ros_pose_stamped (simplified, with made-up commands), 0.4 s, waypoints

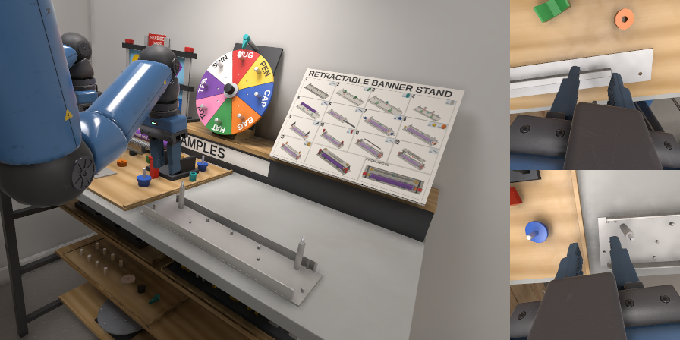R 480 -106 1018, 16 -2 -99, -6 -100 1, 38. L 522 198 1018, 11 -7 -99, -43 -90 1, 38. Base. Camera -47 -536 1258, 88 35 -32, 41 -90 15
right_pose: {position: {x: 0.4798, y: -0.1064, z: 1.0183}, orientation: {x: 0.996, y: -0.028, z: 0.081, w: 0.005}}
right_gripper: {position: 0.0375}
left_pose: {position: {x: 0.5217, y: 0.1985, z: 1.0182}, orientation: {x: 0.974, y: -0.217, z: 0.063, w: 0.019}}
left_gripper: {position: 0.0384}
base: {forward: 0.0000, left: 0.0000, turn_left: 0.000}

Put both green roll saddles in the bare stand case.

right_pose: {position: {x: 0.5636, y: 0.0215, z: 1.0186}, orientation: {x: 0.995, y: -0.061, z: 0.084, w: 0.005}}
left_pose: {position: {x: 0.5323, y: 0.2094, z: 1.0182}, orientation: {x: 0.891, y: -0.448, z: 0.069, w: 0.038}}
base: {forward: -0.0002, left: 0.0000, turn_left: 0.000}
